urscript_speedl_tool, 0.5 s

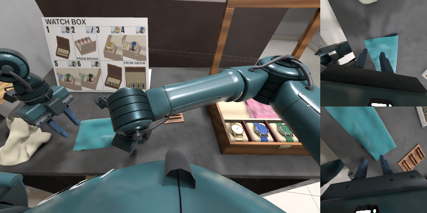R -79 362 206, -15 93 33, 36 -26 90, 36. L -279 359 227, 18 98 -12, 35 5 94, 36. Base. Head 6 49. Camera 435, 0 75 66, 100 0 0

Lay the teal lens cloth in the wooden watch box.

speedl(in_tool([0.037, -0.025, 0.000, -0.06, -0.04, 0.53]), a=5) # right
rq_move(139) # right
speedl(in_tool([-0.008, 0.074, -0.008, 0.20, 0.01, 0.53]), a=5) # left
rq_move(138) # left
set_base([0.000, 0.000, 0.000])
set_head([0.00, 0.00])
